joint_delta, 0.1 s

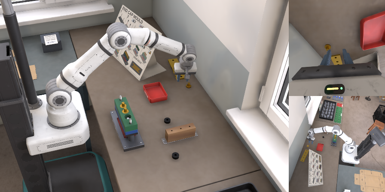R joints 2 44 76 21 60 90, 715 46 824, 5 31 -95, -98 22 2, 38. Torso joints 353. Base. Camera 69 -1370 2015, 22 73 -65, 96 -29 0

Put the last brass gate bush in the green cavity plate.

R487558414514512525500
